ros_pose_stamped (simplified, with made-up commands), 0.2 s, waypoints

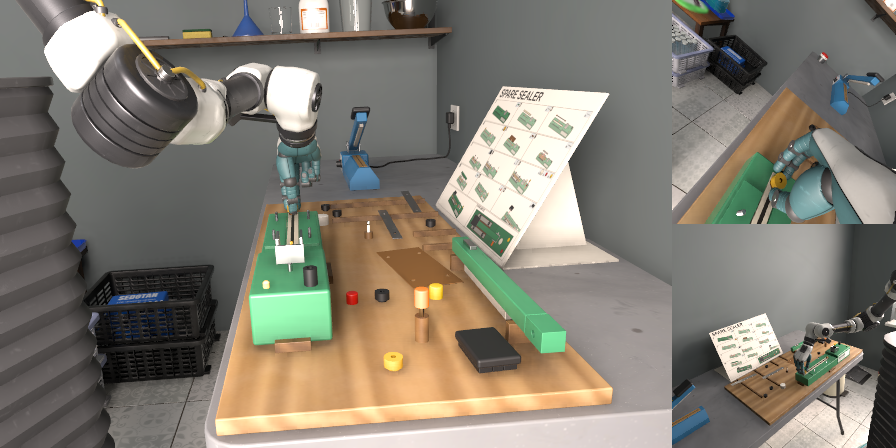R 408 -351 89, 0 -1 -100, 87 49 -1, 17, tips 15 31 125, 24 64 126, 7 62 126, -10 40 66, -22 39 59. Base. Camera -435 -810 315, 88 39 -27, 40 -92 -5
pose: {position: {x: 0.4076, y: -0.3507, z: 0.0887}, orientation: {x: 0.503, y: 0.864, z: -0.005, w: 0.000}}
gripper: {position: 0.0171}
thumb: {thumb_x: 0.0155, thumb_y: 0.0308, thumb_z: 0.1245}
index: {index_x: 0.0239, index_y: 0.0641, index_z: 0.1259}
middle: {middle_x: 0.0068, middle_y: 0.0616, middle_z: 0.1257}
ring: {ring_x: -0.0096, ring_y: 0.0404, ring_z: 0.0659}
little: {little_x: -0.0216, little_y: 0.0392, little_z: 0.0590}
base: {forward: 0.0000, left: 0.0000, turn_left: 0.000}

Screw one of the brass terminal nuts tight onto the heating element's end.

pose: {position: {x: 0.4079, y: -0.3508, z: 0.0902}, orientation: {x: 0.421, y: 0.907, z: 0.000, w: -0.001}}
gripper: {position: 0.0083}
thumb: {thumb_x: 0.0150, thumb_y: 0.0331, thumb_z: 0.1245}
index: {index_x: 0.0239, index_y: 0.0576, index_z: 0.1258}
middle: {middle_x: 0.0068, middle_y: 0.0558, middle_z: 0.1257}
ring: {ring_x: -0.0096, ring_y: 0.0404, ring_z: 0.0660}
little: {little_x: -0.0213, little_y: 0.0391, little_z: 0.0586}
